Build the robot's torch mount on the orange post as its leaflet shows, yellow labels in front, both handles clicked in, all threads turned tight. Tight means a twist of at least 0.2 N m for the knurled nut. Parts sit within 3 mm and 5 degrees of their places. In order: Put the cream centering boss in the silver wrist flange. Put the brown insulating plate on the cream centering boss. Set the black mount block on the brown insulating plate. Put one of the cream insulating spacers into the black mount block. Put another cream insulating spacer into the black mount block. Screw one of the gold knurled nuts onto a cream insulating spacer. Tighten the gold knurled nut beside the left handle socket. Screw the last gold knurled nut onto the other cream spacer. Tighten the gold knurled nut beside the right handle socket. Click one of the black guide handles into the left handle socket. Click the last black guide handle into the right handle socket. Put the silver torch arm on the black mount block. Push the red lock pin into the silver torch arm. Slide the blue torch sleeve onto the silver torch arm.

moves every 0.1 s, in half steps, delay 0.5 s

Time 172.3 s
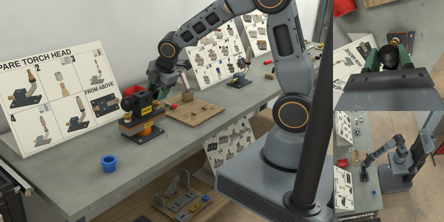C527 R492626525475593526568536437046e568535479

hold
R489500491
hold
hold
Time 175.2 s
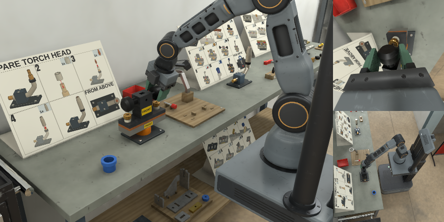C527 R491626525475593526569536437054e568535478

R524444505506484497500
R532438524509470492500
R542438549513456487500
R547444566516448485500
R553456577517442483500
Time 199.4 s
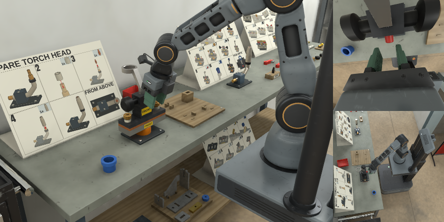C527 R490623499478596518564500577040e571533472

R454512436501462507500
R456522437501462510500
R457532439503464511500
R460540450504466510500
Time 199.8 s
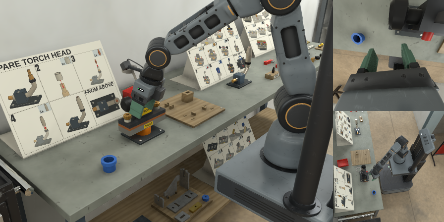C527 R480623484471595511541502591059e568534469

R462544461503472509500
R472542477503480506500
R482534490501488504500
R490518498
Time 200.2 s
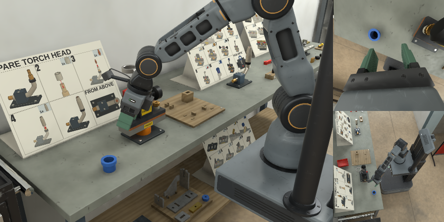C527 R469627469463593502511502599059e559537467

hold
hold
hold
hold
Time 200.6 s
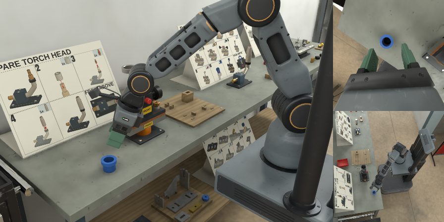C527 R463635462459591498494500600059e553540465

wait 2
R492514494
R483530488
R476544490499502499500
R476548495
R482542498
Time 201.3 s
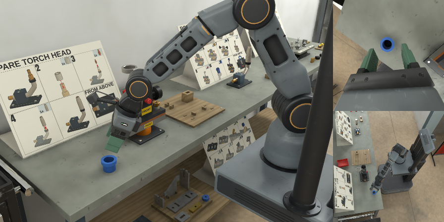C527 R462637461458591497492499600059e551541465

R487530498
R493514498
hold
hold
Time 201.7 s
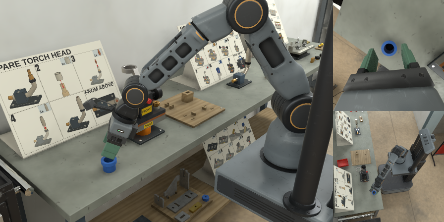C527 R459642460458591497492500600059e546545465

R501500501500500500460
R501500501500500500460
R500500500500500500460
R500500500500500500460
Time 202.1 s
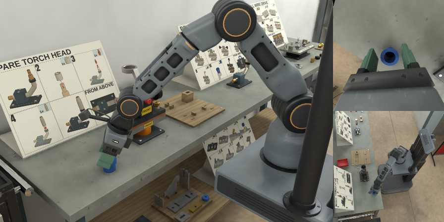C527 R455649459458591497492500600059e540549464

R500500500500500500460
R500500500500500500490
R500500500500500500490
R500500500500500500490
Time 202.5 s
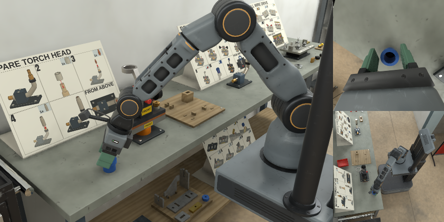C527 R455649459458591497492500600046e540549464

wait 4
R499480501
R499456504
R503428514501504499500
R504410524500510497500
R505398531499512499500
R505394534499514499500
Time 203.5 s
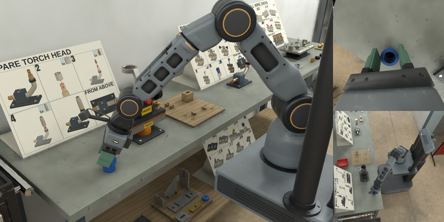C527 R455649459458591497492500600045e540549464

R507390535501516499500
R507390535501516499500
R505392534500516497500
R505392537499516499500
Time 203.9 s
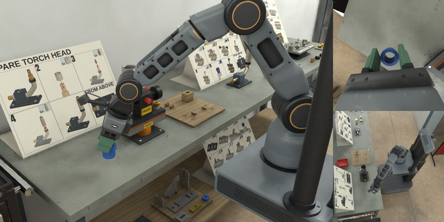C527 R456633463459591499497500600045e550542466

R505394542500516500500
R508402551501518499500
R512424572501520499500
R514448592500520500500
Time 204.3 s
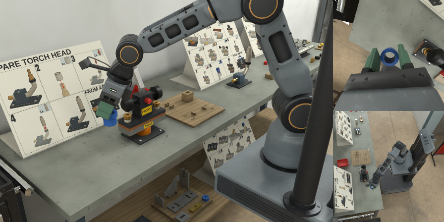C527 R457612469460591503506500600045e557538467

R518472608500518500500
R518490613500516500500
R520500615500516500500
R520502612501514501500
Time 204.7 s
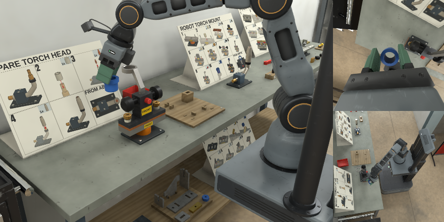C527 R459590478461592507519500598045e562536469

R517510601503514500500
R515518584501512499500
R508528551500508500500
R504532521501504501500
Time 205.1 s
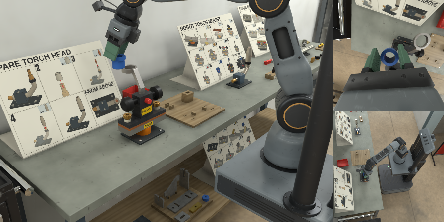C527 R462583500463592512532501595045e563536474

R501522504501502501500
hold
hold
hold
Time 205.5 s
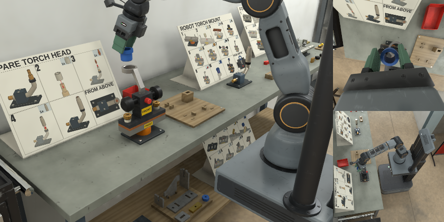C527 R465585521464592516541500591045e561538480

hold
hold
hold
R501502499
